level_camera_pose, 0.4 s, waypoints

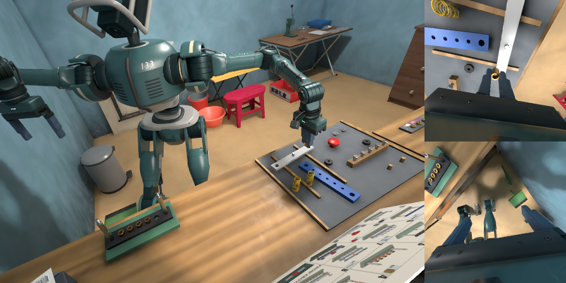R -577 313 538, 0 100 0, -100 0 7, 110. L 302 531 643, 10 99 4, -43 1 90, 17. Base. Camera 623, -8 60 80, 99 13 0
R356578385500600500400500507110 L576633411510599504457501590017 B500500500

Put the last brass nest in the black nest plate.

L541624396509599505457500590009
